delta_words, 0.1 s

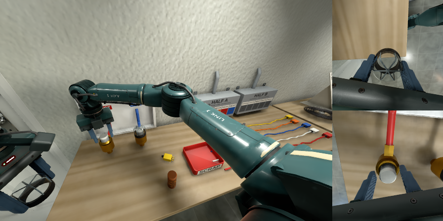R -266 346 342, 0 100 0, 83 0 56, 49. L -292 279 115, 1 100 0, 0 0 -100, 53. Base. Head -27 32. Camera 458, 0 53 85, 100 0 0

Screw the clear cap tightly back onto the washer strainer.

R right 0 open 10 L right 0 close 6 B500500500 E500500
